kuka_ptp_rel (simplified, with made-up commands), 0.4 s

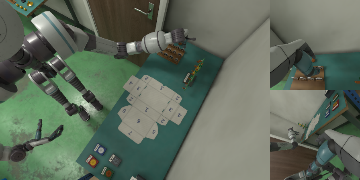R joints -6 80 -30 120 164 -46 -38, 236 -210 84, -56 83 -3, 81 53 -26, 119, tips 21 -14 152, 30 130 154, 6 130 155. L joints 32 36 46 89 -15 -95 77, 424 947 148, 25 19 -95, 58 -82 -1, 26, tips 21 -26 153, 22 -91 155, 9 -54 93. Torso joints 481. Base. Camera 739 139 1183, -26 22 -94, 67 75 0

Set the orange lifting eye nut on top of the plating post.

R: PTP_REL {A1 0.01, A2 -0.10, A3 -0.08, A4 -0.10, A5 -0.09, A6 -0.05, A7 0.02}
L: PTP_REL {A1 4.55, A2 -0.55, A3 0.86, A4 -10.20, A5 -12.44, A6 -5.68, A7 17.98}
L: GRIP(26.5)
